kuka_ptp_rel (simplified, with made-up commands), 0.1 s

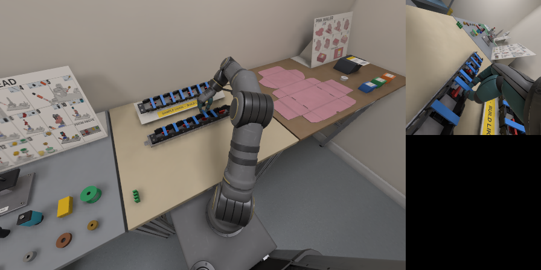R joints 42 32 17 74 29 95 -118, 458 -113 913, 1 11 -99, 1 99 11, 2, tips 13 28 104, 14 48 105, 5 38 53. Torso joints 409. Base. Head -27 52. Camera 7 123 1375, 55 -29 -78, -46 -89 0

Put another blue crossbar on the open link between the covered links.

PTP_REL {A1 -0.10, A2 0.03, A3 -0.06, A4 0.26, A5 -0.21, A6 -0.32, A7 -0.07}
GRIP(0.0)
